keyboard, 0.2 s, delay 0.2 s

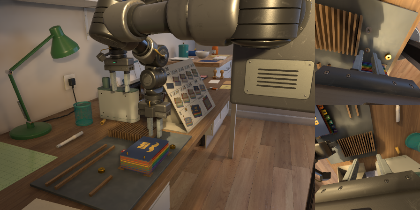R -152 221 976, 0 100 0, -90 0 43, 50. L -17 369 859, 0 100 0, 90 0 -44, 24. Base. Camera 422, -1 29 96, 100 2 0

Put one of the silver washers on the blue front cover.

L> f11
